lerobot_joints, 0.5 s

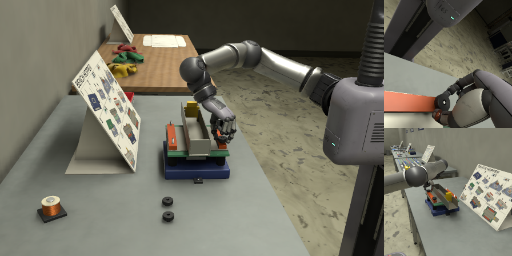R joints 112 36 75 90 -36 -88 -92, 420 -39 111, 0 0 -100, -79 62 0, 13, tips 11 23 104, 13 58 106, 6 38 52, -8 36 47. Torso joints 634. Base. Camera 612 885 522, -11 -92 -38, -99 10 4
{"j1.pos": 111.7, "j2.pos": 35.6, "j3.pos": 74.6, "j4.pos": 89.7, "j5.pos": -35.7, "j6.pos": -88.5, "j7.pos": -91.9, "grip.pos": 16, "thumb_x.pos": 11.3, "thumb_y.pos": 22.9, "thumb_z.pos": 103.9, "index_x.pos": 12.7, "index_y.pos": 58.4, "index_z.pos": 105.5, "middle_x.pos": 5.7, "middle_y.pos": 37.7, "middle_z.pos": 52.4, "ring_x.pos": -8.4, "ring_y.pos": 36.0, "ring_z.pos": 46.9, "t1.pos": 634.3, "forward.pos": 0.0, "left.pos": 0.0, "turn_left.pos": 0.0}

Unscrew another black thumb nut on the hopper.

{"j1.pos": 132.9, "j2.pos": 52.4, "j3.pos": 58.9, "j4.pos": 118.4, "j5.pos": -54.3, "j6.pos": -47.8, "j7.pos": -19.2, "grip.pos": 26, "thumb_x.pos": 12.3, "thumb_y.pos": 16.4, "thumb_z.pos": 103.9, "index_x.pos": 12.3, "index_y.pos": 62.7, "index_z.pos": 104.6, "middle_x.pos": 5.7, "middle_y.pos": 37.4, "middle_z.pos": 59.0, "ring_x.pos": -8.4, "ring_y.pos": 33.7, "ring_z.pos": 53.4, "t1.pos": 633.8, "forward.pos": -0.1, "left.pos": 0.1, "turn_left.pos": 0.0}
